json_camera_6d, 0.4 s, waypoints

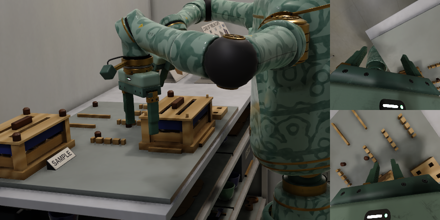R -29 -88 1693, -26 82 51, 69 -21 69, 33. L -53 30 1135, 5 96 26, -53 -20 82, 96. Base. Camera 500, -5 -96 -26
{"right": {"position": [-0.029, -0.088, 1.693], "rotation": [-0.673, -0.531, 0.515, 0.692, -0.206, 0.691], "gripper": 0.033}, "left": {"position": [-0.053, 0.030, 1.135], "rotation": [-0.846, 0.179, -0.502, -0.530, -0.196, 0.825], "gripper": 0.096}, "base": [0.000, 0.000, 0.000]}

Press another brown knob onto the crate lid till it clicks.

{"right": {"position": [-0.132, -0.079, 1.808], "rotation": [-0.710, -0.630, 0.314, 0.547, -0.214, 0.809], "gripper": 0.035}, "left": {"position": [-0.053, 0.031, 1.135], "rotation": [-0.846, 0.179, -0.502, -0.530, -0.196, 0.825], "gripper": 0.096}, "base": [0.000, 0.000, 0.000]}
